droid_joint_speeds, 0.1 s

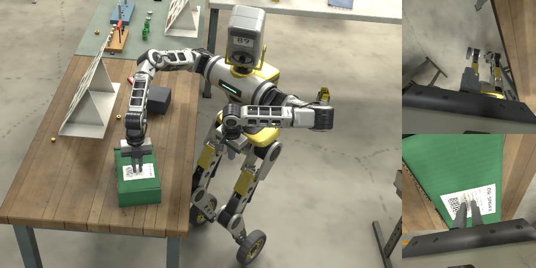R joints 112 5 -130 58 -46 66 164, 569 -40 950, 6 13 -99, -81 59 3, 12. L joints 140 49 -125 112 -52 91 50, 347 219 1052, -18 0 -98, -3 -100 1, 0. Torso joints 370. Base. Camera 1387 927 2199, -59 -49 -65, -68 73 7

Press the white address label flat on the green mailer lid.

[0.10, 0.01, 0.02, 0.05, 0.01, 0.04, 0.04, 0.90, 0.02, 0.01, 0.00, 0.02, 0.00, 0.00, 0.01, 1.00, 0.000, 0.000, 0.000, 0.00]
